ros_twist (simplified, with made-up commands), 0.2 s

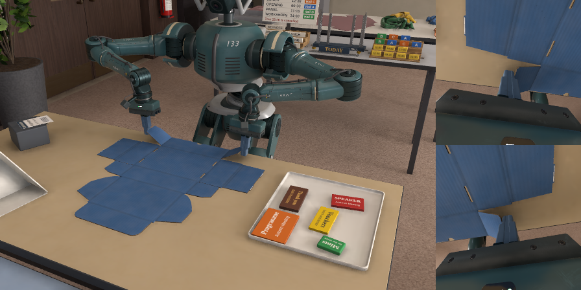R 335 -193 38, 1 6 -100, 1 -100 -6, 0. L 332 202 35, 3 -8 -100, 1 -100 8, 0. Base. Camera 1531 695 709, -80 -40 -45, -44 90 -1

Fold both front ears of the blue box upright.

right_twist: {linear: {x: 0.000, y: 0.069, z: 0.075}, angular: {x: 0.00, y: 0.00, z: 0.00}}
right_gripper: {position: 0.000}
left_twist: {linear: {x: 0.000, y: -0.067, z: 0.074}, angular: {x: 0.00, y: 0.00, z: 0.00}}
left_gripper: {position: 0.000}
cmd_vel: {linear: {x: 0.000, y: 0.000}, angular: {z: 0.00}}
